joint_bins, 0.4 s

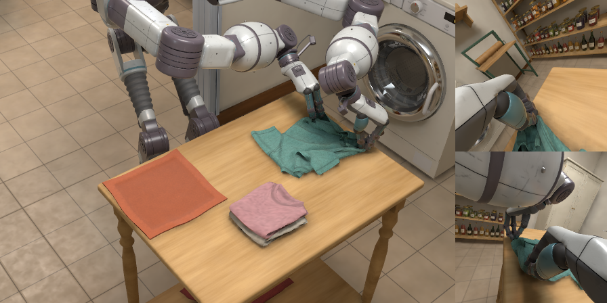R joints 133 0 -108 114 -143 98 -39, 637 260 838, 39 23 -89, 90 -30 31, 0, tips 20 52 153, 30 62 155, 4 59 153. L joints 113 47 -76 99 47 -110 109, 817 319 830, 0 0 -100, -40 -92 0, 0, tips 22 -47 154, 31 -63 155, 6 -60 154. Torso joints 283. Base. Camera 1913 -742 2073, -66 36 -66, 45 89 3

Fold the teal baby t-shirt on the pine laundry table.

128 128 128 128 128 128 128 0 128 128 128 128 128 128 128 128 128 129 129 128 129 128 131 123 0 128 128 128 128 128 128 128 128 128 128 128 128 128
